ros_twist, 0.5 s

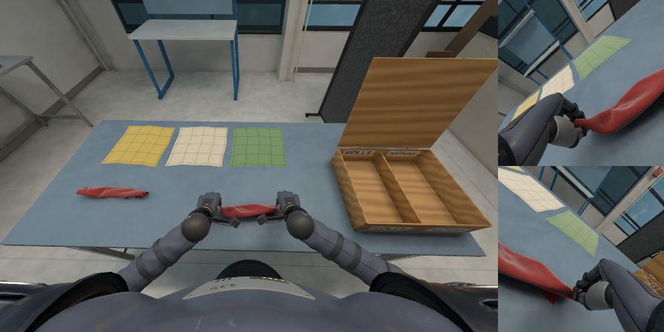R 379 -125 74, 10 0 -100, 100 -1 10, 0, tips 15 40 125, 22 51 126, 4 50 126, -13 47 121, -28 49 109. L 372 125 76, 10 0 -100, -99 1 -10, 0, tips 15 -43 122, 21 -57 125, 4 -55 124, -12 -53 122, -28 -54 109. Base. Head 0 54. Camera 123 0 715, 58 0 -81, 0 -100 0

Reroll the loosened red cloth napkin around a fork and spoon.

right_twist: {linear: {x: 0.059, y: -0.002, z: 0.061}, angular: {x: 0.00, y: 0.00, z: 0.00}}
right_gripper: {position: 0.000}
right_thumb: {thumb_x: 0.000, thumb_y: 0.000, thumb_z: 0.000}
right_index: {index_x: 0.000, index_y: 0.000, index_z: 0.000}
right_middle: {middle_x: 0.000, middle_y: 0.000, middle_z: 0.000}
right_ring: {ring_x: 0.000, ring_y: 0.000, ring_z: 0.000}
right_little: {little_x: 0.000, little_y: 0.000, little_z: 0.000}
left_twist: {linear: {x: 0.074, y: 0.000, z: 0.054}, angular: {x: 0.00, y: 0.00, z: 0.00}}
left_gripper: {position: 0.001}
left_thumb: {thumb_x: 0.000, thumb_y: -0.002, thumb_z: 0.000}
left_index: {index_x: 0.001, index_y: 0.002, index_z: 0.000}
left_middle: {middle_x: 0.000, middle_y: 0.003, middle_z: -0.001}
left_ring: {ring_x: 0.000, ring_y: 0.000, ring_z: 0.000}
left_little: {little_x: 0.002, little_y: 0.002, little_z: 0.000}
cmd_vel: {linear: {x: 0.000, y: 0.000}, angular: {z: 0.000}}
head: {pan: 0.00, tilt: 0.00}
